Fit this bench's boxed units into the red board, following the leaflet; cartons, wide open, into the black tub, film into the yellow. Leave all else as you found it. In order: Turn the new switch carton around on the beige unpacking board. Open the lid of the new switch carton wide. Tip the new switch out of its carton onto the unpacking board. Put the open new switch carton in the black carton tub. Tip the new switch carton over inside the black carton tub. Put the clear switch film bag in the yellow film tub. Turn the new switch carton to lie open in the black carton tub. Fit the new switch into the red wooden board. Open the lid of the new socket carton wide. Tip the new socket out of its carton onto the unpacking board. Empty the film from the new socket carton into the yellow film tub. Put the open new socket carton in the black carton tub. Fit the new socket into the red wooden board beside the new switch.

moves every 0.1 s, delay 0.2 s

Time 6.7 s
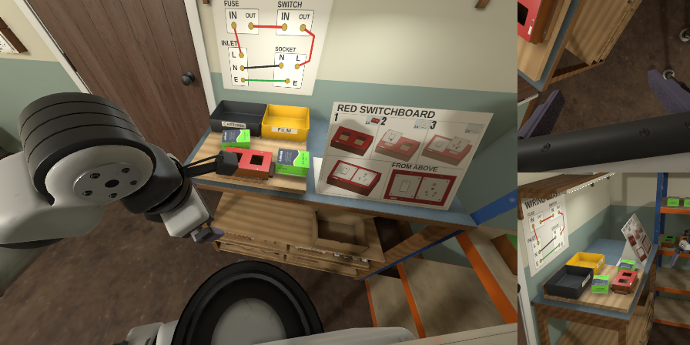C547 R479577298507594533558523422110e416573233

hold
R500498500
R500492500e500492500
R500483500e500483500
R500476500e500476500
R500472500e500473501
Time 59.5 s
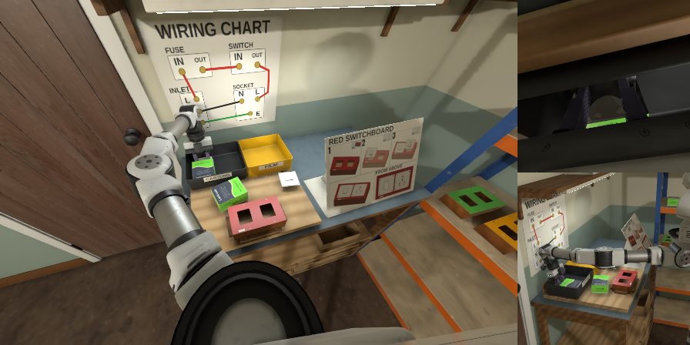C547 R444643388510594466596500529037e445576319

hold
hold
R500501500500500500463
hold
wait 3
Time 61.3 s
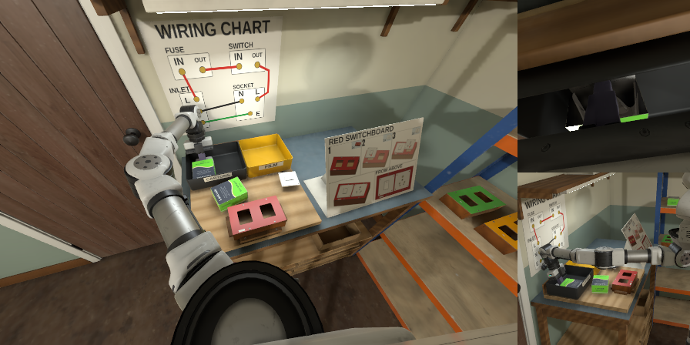C547 R445643388510594466596500529000e445576319

hold
R499500504503500501500
R498499508506500502500
R497499510508500502500
R496498511509500503500
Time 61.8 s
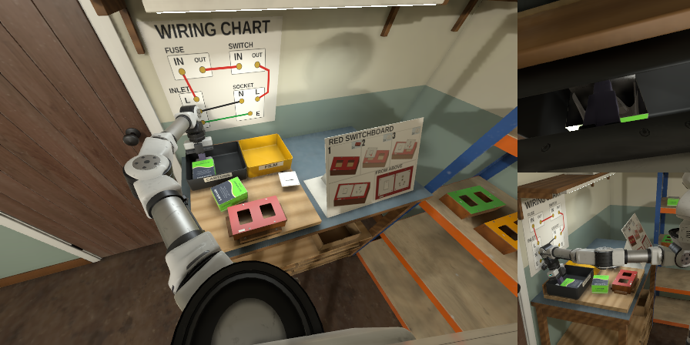C547 R445643388510594467596500529000e444575318

R496497511510500503500
R497496512511500503500
R496497512512500503500
R496497512512500503500
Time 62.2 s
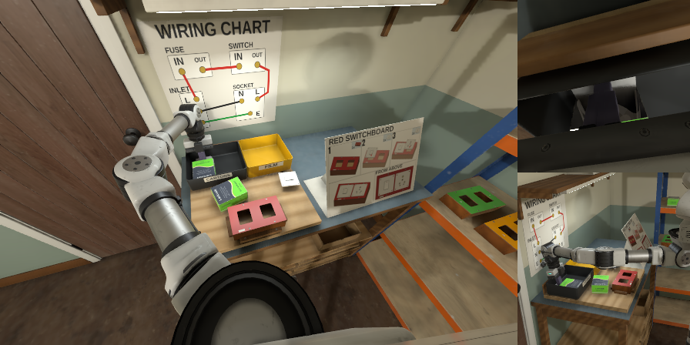C547 R443642393506598479596501529000e441574315

R498497507508500502500
R500498503
hold
hold
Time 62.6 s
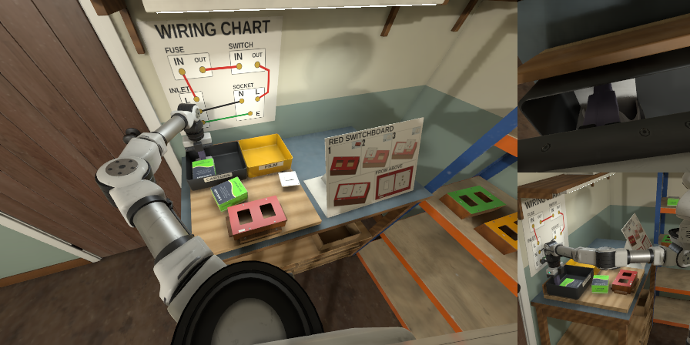C547 R442641397502600494596500529000e437572311

R498498495495500500525
R496494489490499501500
R496492487488499501500
R496492487488500501500
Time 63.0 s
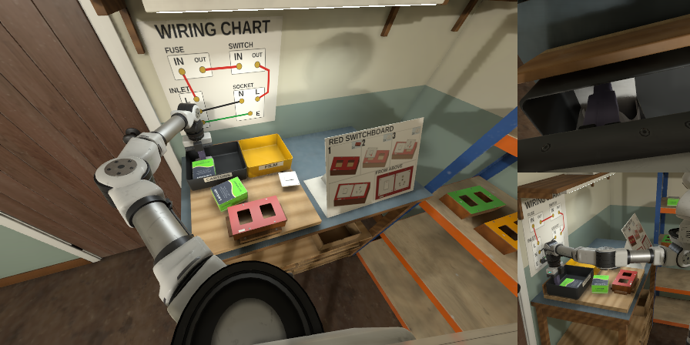C547 R442641397502600492596501529000e438571312

R495492487488500500500
R496493488488499501500
R498495492
R500498497497500500500
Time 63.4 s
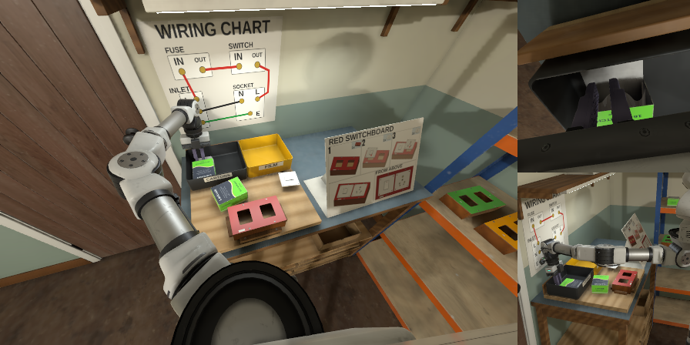C547 R440637391501597475595507529023e442570316

hold
hold
hold
hold
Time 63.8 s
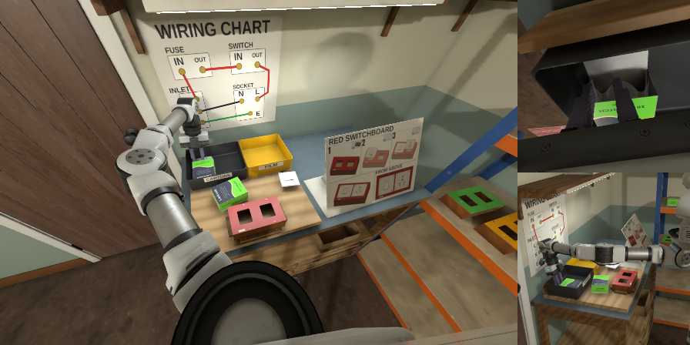C547 R439636389501595469595509529025e444570318

R501503497498500500500
R503505495495500499500
R503507495493500498500
R502508495493499498500
R501509495495499498500
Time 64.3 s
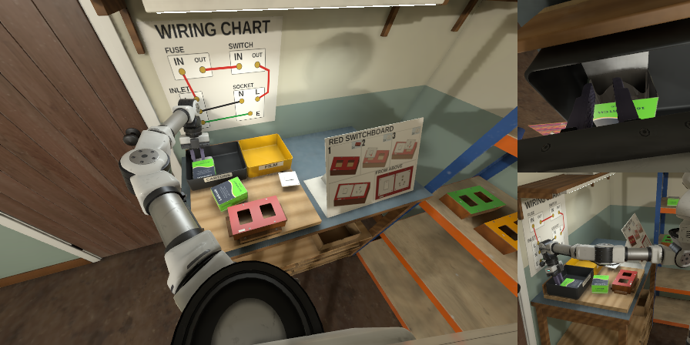C547 R440637388502594465595509529025e445571319

R502508495496500499500
R502508495496500499500
R501508496496499499500
R500505497497499499500
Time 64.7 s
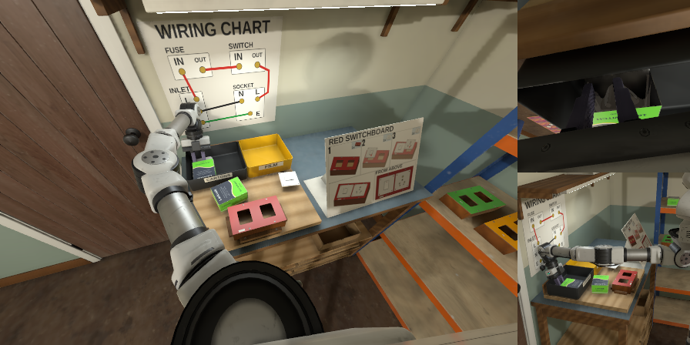C547 R441640386504591458595509529025e448574321

hold
hold
hold
R500500500500500500490
R500500500500500500490
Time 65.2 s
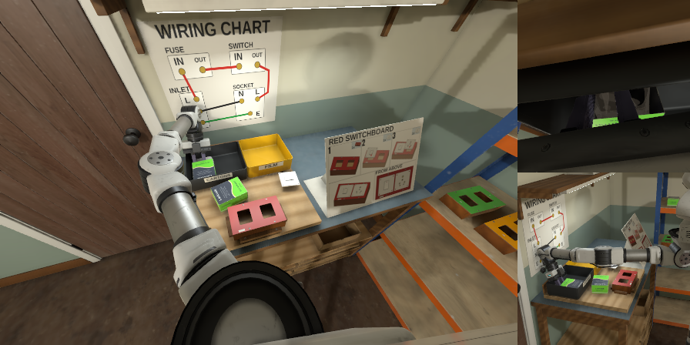C547 R441642385505589455595509529025e449576323

R500500500500500500490
R500500500500500500482
hold
hold
hold
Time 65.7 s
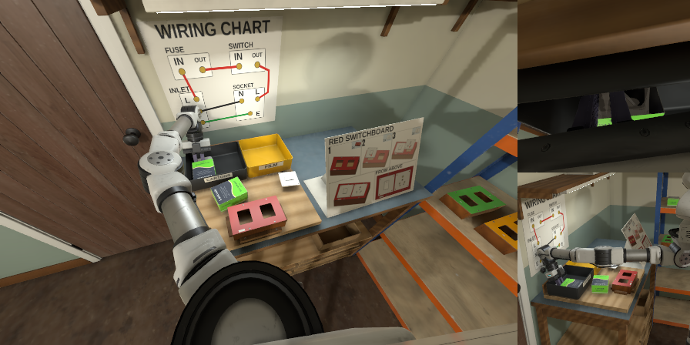C547 R441642385505589455595509529015e449576323

hold
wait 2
R500500503503501499500
R499500506506501498500
R498499508508500498500
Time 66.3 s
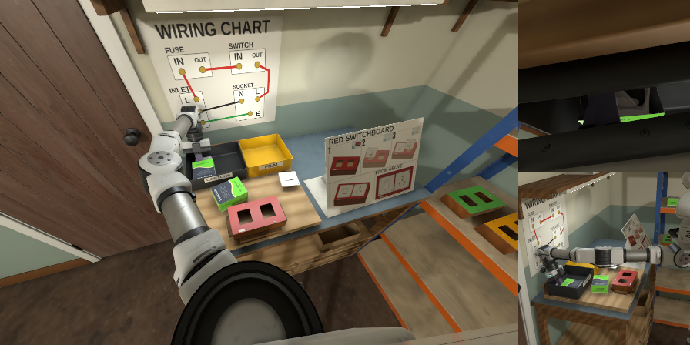C547 R441642385505589455595509529000e449576323

R498498508508500498500
R499498509509500499500
R499499509510500500500
R498499509511500501500
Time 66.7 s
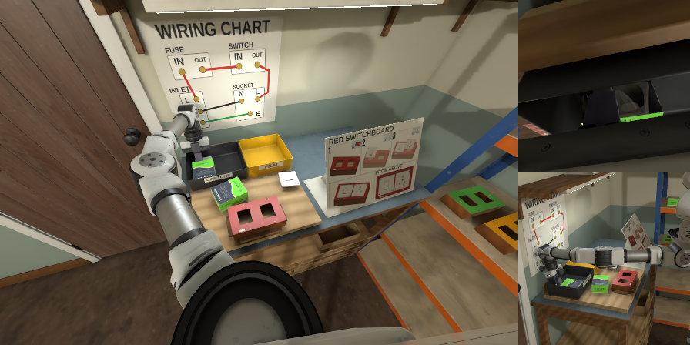C547 R440642388507593464596504529000e446575320

R498498510512500502500
R498498511512500503500
R498498510512500503500
R499499507508500502500
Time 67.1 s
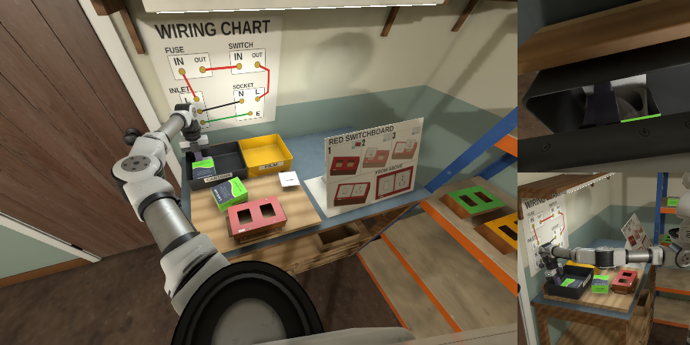C547 R440641391506597478596501529000e441573315

hold
hold
hold
R502491499505500501540
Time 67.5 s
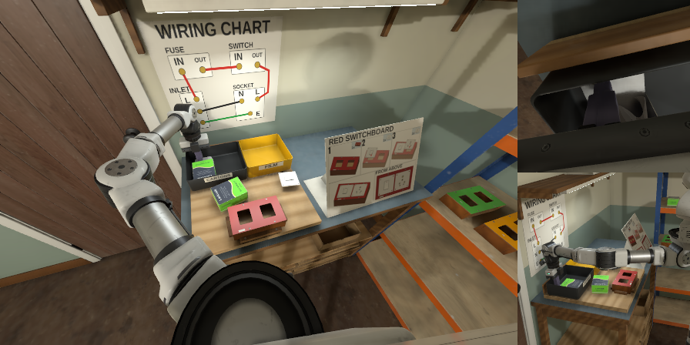C547 R439641394503599489596500529000e437572311

R505481498510500503540
R506475497512500504540
R507477496513500504540
R507482492515500504540
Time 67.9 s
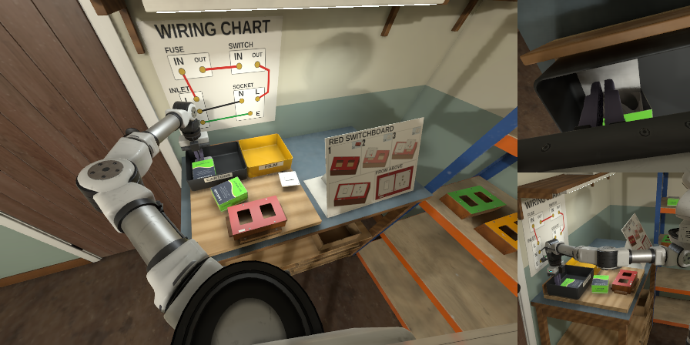C547 R441636394500600498596501529012e434569307

R507485486517500505540
R507489480519500506540
R508491476520500506533
R508493474521501506500
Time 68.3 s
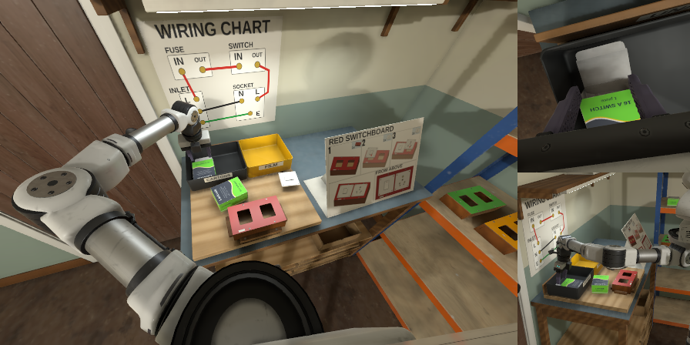C547 R443629390493598520595501530069e427562294

R508493474521501506500
R508493474521500506500
R508493475519500505500
R505495484512501503500
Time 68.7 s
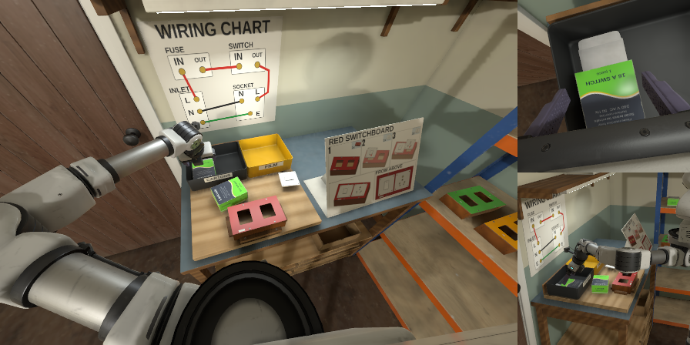C547 R447625380484586549596501530095e419557273

R502498494
R500500500501500500500
R500501501
hold
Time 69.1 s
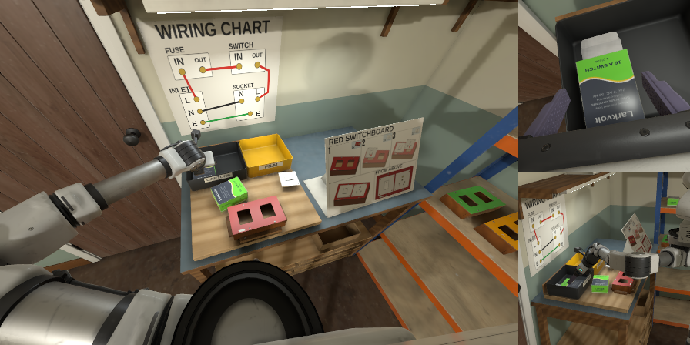C547 R449623374481577561596500529095e417559261

R500502501
R498513506500499500500
R497525511500498500500
R497528512500498500500
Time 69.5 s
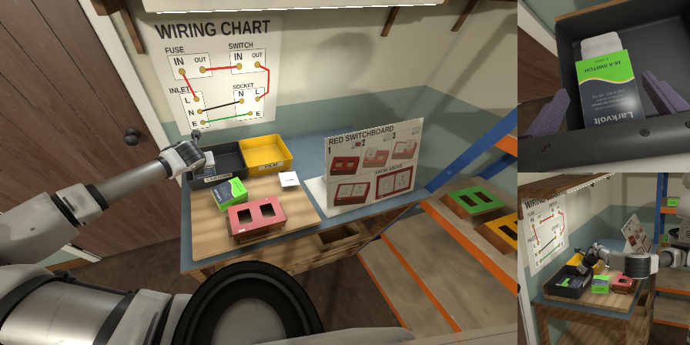C547 R448625375481577561595500530095e417561262

R497523510
R498513505
R499505502
hold
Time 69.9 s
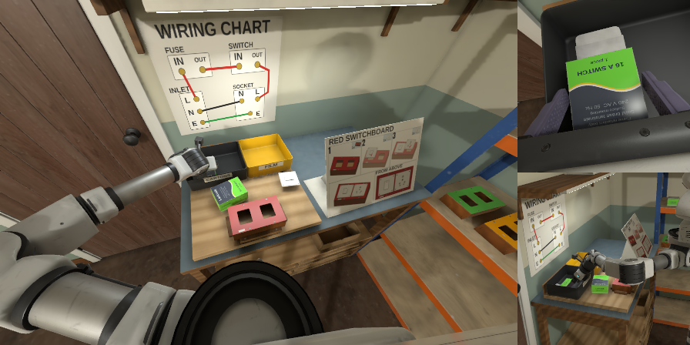C547 R447634379480577561595500532095e416567267

hold
R500500500500500500487
hold
hold
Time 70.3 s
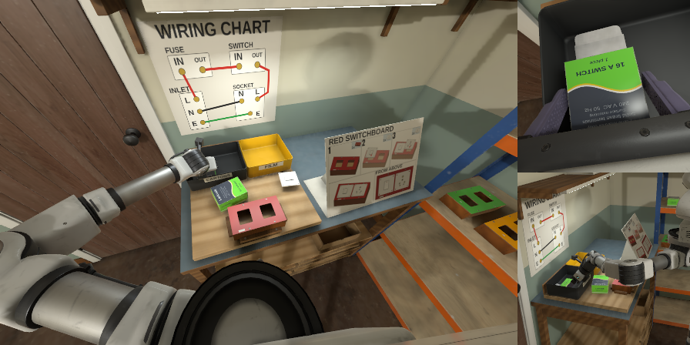C547 R447635379480577561595500532095e416568267

hold
hold
hold
R501498500
R501488500500500500494
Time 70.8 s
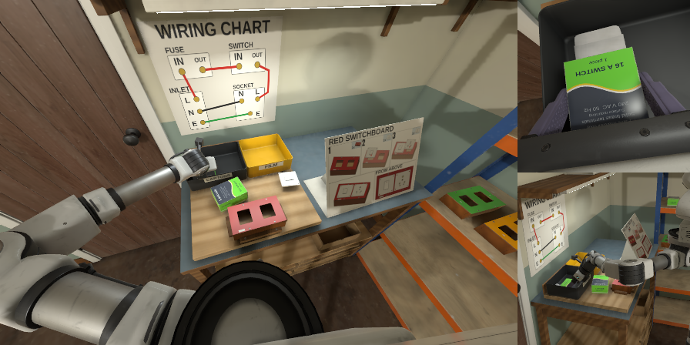C547 R447635379480577561595500532086e416568267

R501478500501500501500
R500472499502500501500
R500472499e502482494
R500471499502500500500e503481494
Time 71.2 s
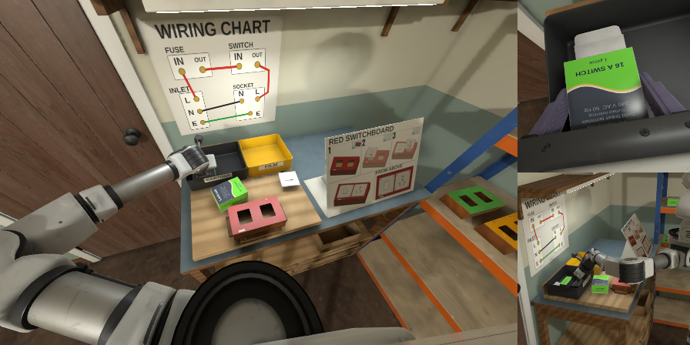C547 R447630379479576561595500532086e417565267

R501471499502500501500
R500472499502500501500
R500472500
R500472500502500500500
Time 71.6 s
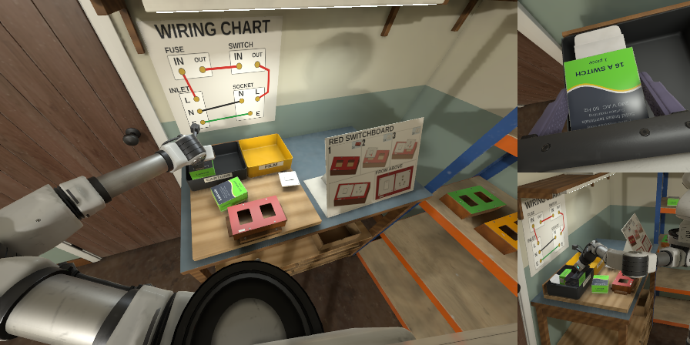C547 R447618379479575563595500532086e417558264

R501473499
R501483499
R500493500
hold
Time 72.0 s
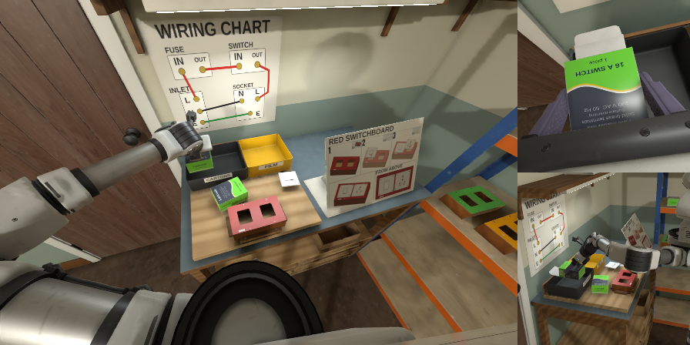C547 R447607379478573565595500532086e419553261

hold
hold
R519500499
R539499497
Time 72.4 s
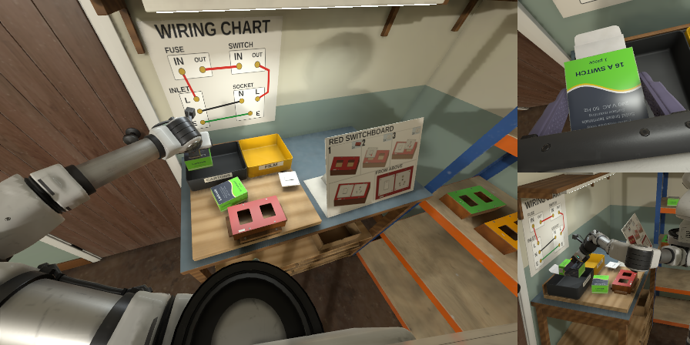C547 R447605379478573565595500532086e419552261

R550498496499500500500e508488526
R549497496e509490528
R548498496498501500500e505506531
R548498496e506510534
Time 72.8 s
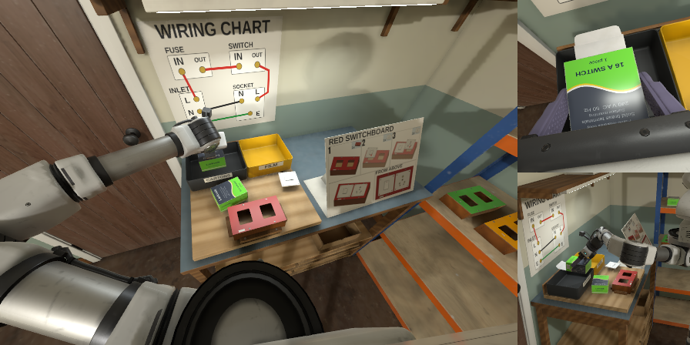C547 R462605377478573564595500532086e420550267

R548498496499501499500e512502535
R548498496
R548498496499500499500
R549497496498501499500
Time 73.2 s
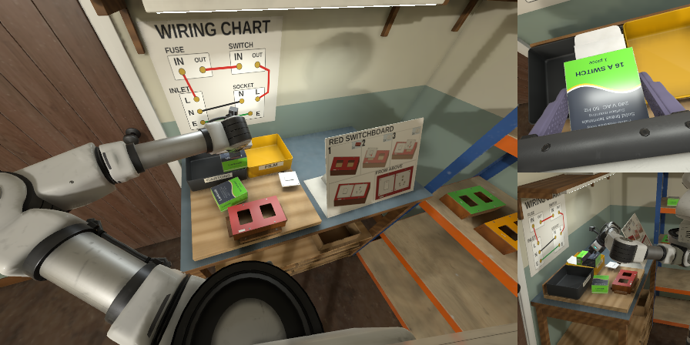C547 R482604376479574563595500531086e424551281

R549497496e522501540
R548497496e523510542
R548498496499500500500e527507541
R548498496
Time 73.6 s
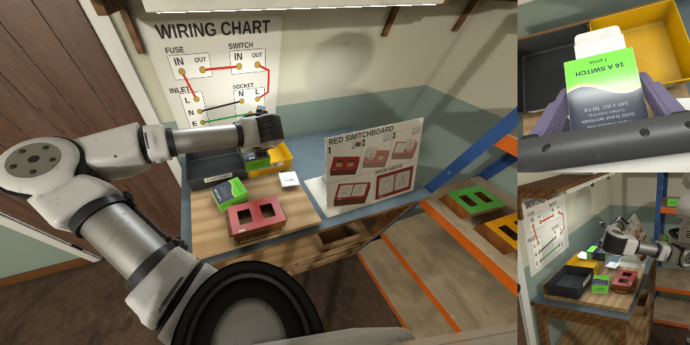C547 R502602375480576562595500530086e432549296

R548497496499501500500
R545497496499501499500
R529499497
hold
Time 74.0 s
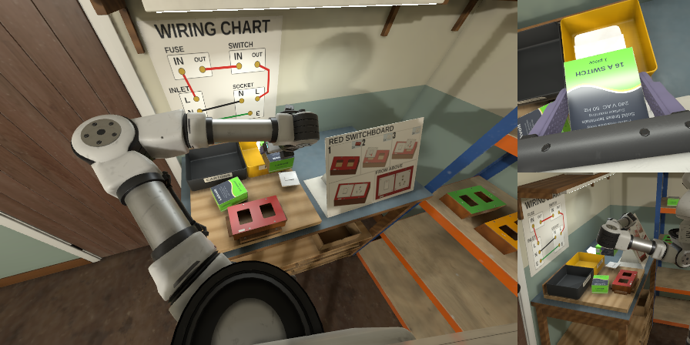C547 R524601373481577561596501529086e448548315

hold
hold
hold
R500501502495500499500
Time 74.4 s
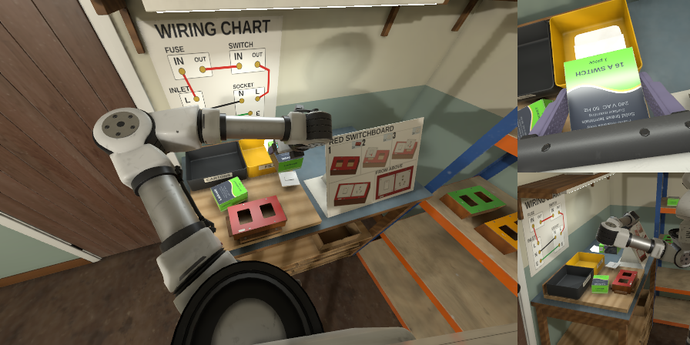C547 R527601373481577561596500529086e450548317

R499502504491500498500
R499503505489500497500
R499503505490500496500
R499503505490500496500
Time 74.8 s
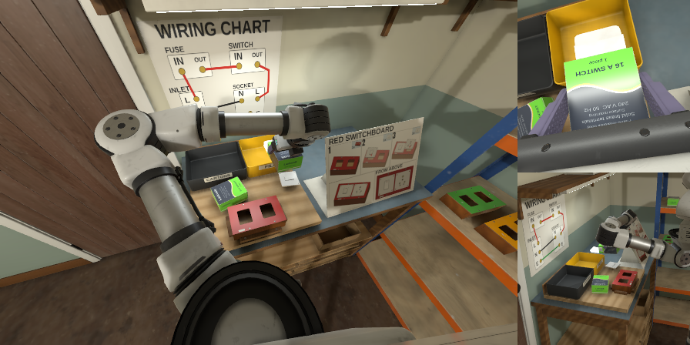C547 R526602374483582555596501529086e450549317

R498502505489500497500
R498502505489500497500
R499502505490500497500
R499503504490500497500
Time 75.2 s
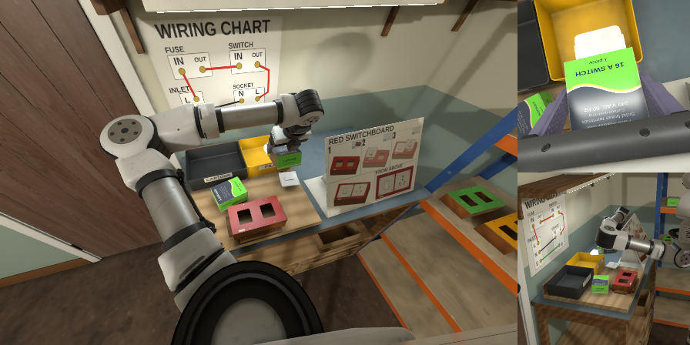C547 R526603376487590541596501529086e450552318

R499502504489500497500
R498502505489500497500
R498502505490500497500
R499502504490500497500
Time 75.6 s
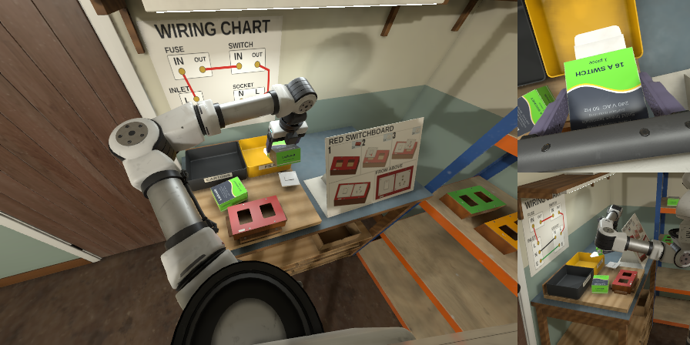C547 R525604377491596527596501529086e451555320

R499502504490500497500
R499502504489500497500
R499502505489500497500
R499501505490500497500
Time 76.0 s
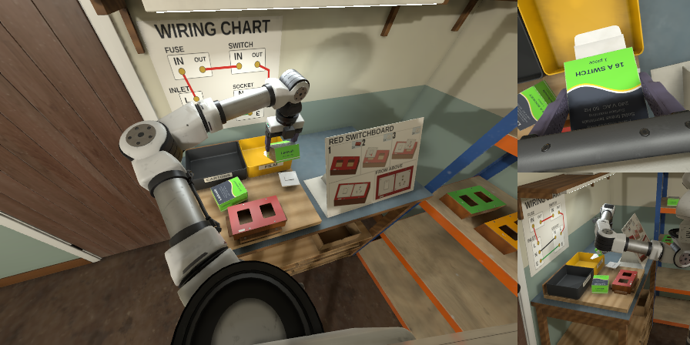C547 R525605379496599513596500529086e453557322

R498501504490500497500
R498501504489500497500
R499501504489500497500e509500506
R499501505490500497500e510493505
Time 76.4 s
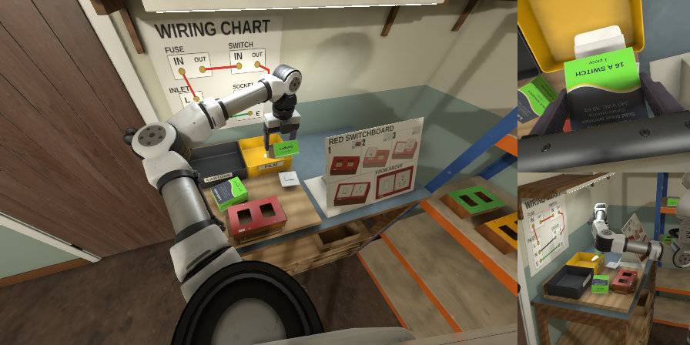C547 R524605381500600498596500529086e456560325

R499500504491500497500e510494505
R499500503494500498500
hold
hold
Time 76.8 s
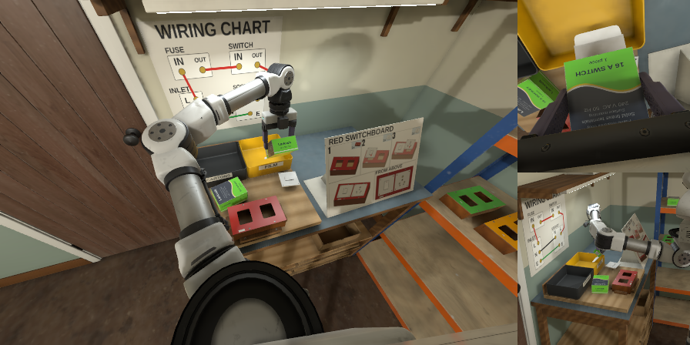C547 R524606383505598483596500529086e460559327

hold
R499501503495500499500e507496503
R498502506490500497500e513494506
R498502508488499496500e516500509
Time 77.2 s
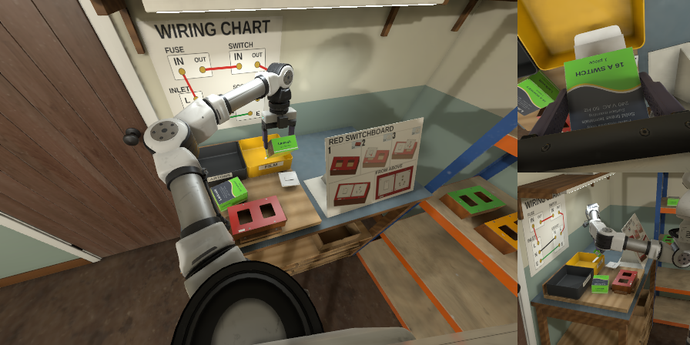C547 R524606383505598482596500529086e460559328

R498502508489500496500e517501509
R498502508489500497500e520498509
R497501508489500497500e521498509
R498501508489500497500e524501511
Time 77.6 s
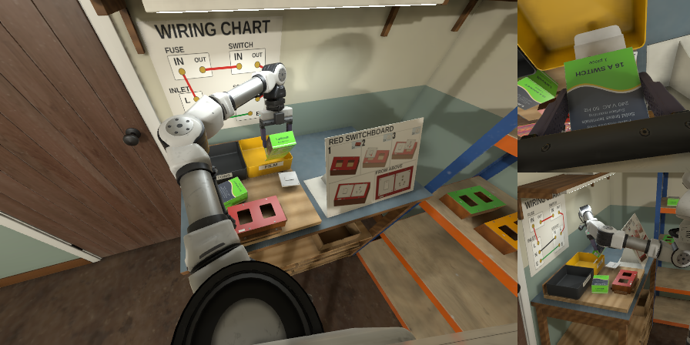C547 R523607386510594466596500529086e466559331

R498502508489500497500e526505512
R498502508488500497500e530506511
R498499507489500497500e533498509
R499486505493500498500e530482502
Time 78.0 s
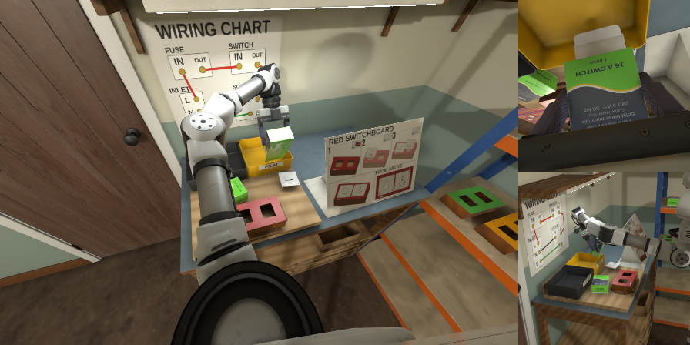C547 R521607390515585449596501529086e479560336

R500470502e526467497
R500475500e519469495
R499507500e505492498
R499523500
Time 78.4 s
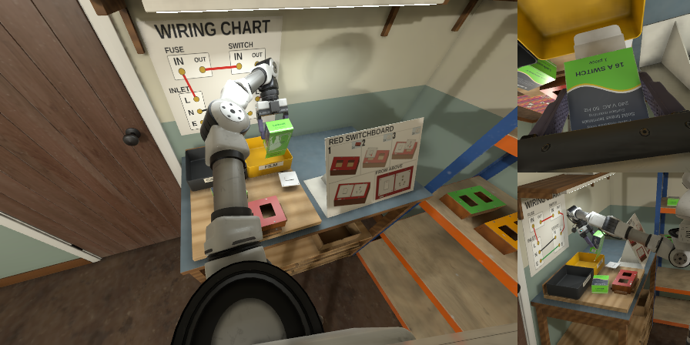C547 R521600391516582444596501529086e488553336

R500500500
R500479500e505490498
R500501499e503495499
R500528500e498507502
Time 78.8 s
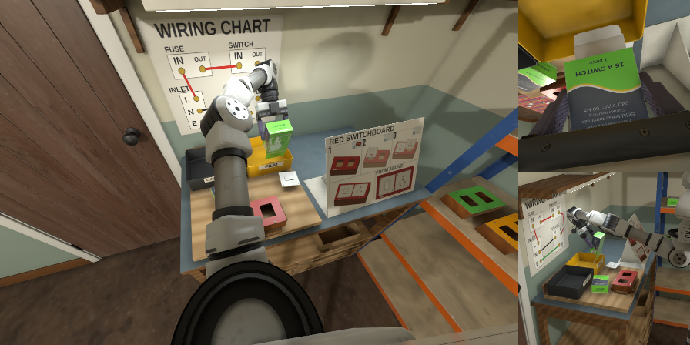C547 R521600391516582445596501529086e490549336

R500526501
R500508501
hold
hold
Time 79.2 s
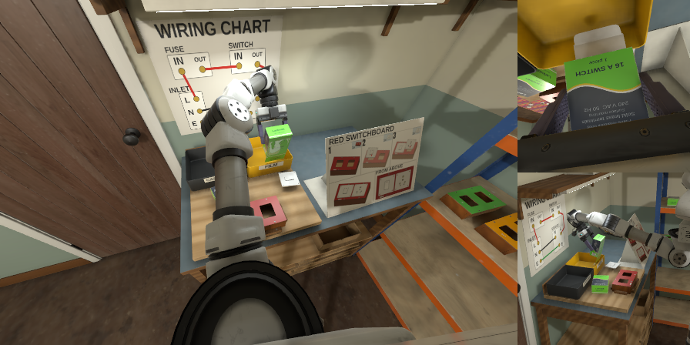C547 R521607391516581444596501529086e489551336

hold
R500501500
hold
hold
